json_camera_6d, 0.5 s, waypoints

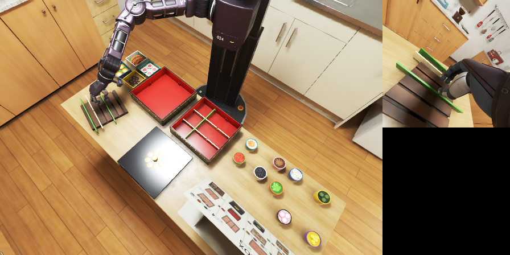R -424 -128 966, -9 50 86, -82 45 -35, 17, tips 12 25 105, 20 54 105, 5 55 105, -9 34 55, -18 33 50. Base. Camera 879, 2 -46 -89
{"arm": {"position": [-0.424, -0.128, 0.966], "rotation": [0.564, 0.738, -0.371, -0.821, 0.453, -0.348], "gripper": 0.017, "thumb": [0.012, 0.025, 0.105], "index": [0.020, 0.054, 0.105], "middle": [0.005, 0.055, 0.105], "ring": [-0.009, 0.034, 0.055], "little": [-0.018, 0.033, 0.050]}, "base": [0.000, 0.000, 0.000]}

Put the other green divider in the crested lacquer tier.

{"arm": {"position": [-0.421, -0.110, 1.006], "rotation": [0.553, 0.745, -0.372, -0.828, 0.442, -0.345], "gripper": 0.017, "thumb": [0.012, 0.025, 0.105], "index": [0.020, 0.055, 0.105], "middle": [0.005, 0.055, 0.105], "ring": [-0.009, 0.034, 0.055], "little": [-0.018, 0.033, 0.050]}, "base": [0.000, 0.000, 0.000]}
